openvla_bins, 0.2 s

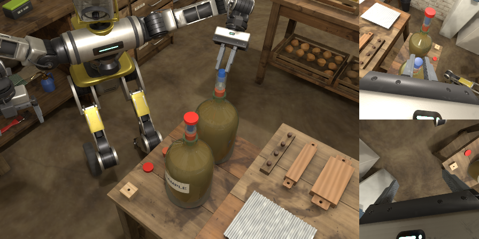R -471 15 974, 0 67 75, 90 -33 29, 110. L 139 -167 1064, -30 95 3, -91 -30 29, 22. Base. Camera 1116, 0 -66 -75

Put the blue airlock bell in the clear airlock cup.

128 128 128 128 128 128 255 128 132 132 128 128 128 85 128 128 128
